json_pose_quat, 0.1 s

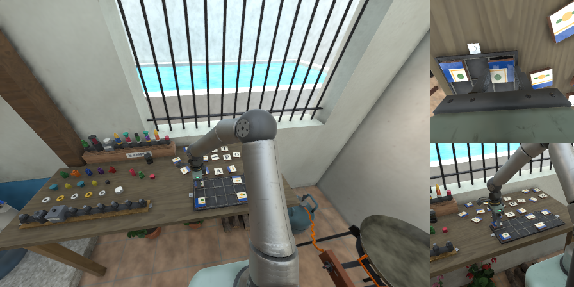R 516 158 39, 0 0 -100, 100 0 0, 49. Camera 17 138 704, 77 -11 -63, -14 -99 0
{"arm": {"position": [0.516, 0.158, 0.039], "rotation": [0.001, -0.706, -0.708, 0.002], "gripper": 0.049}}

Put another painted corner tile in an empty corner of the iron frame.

{"arm": {"position": [0.515, 0.159, 0.034], "gripper": 0.038}}
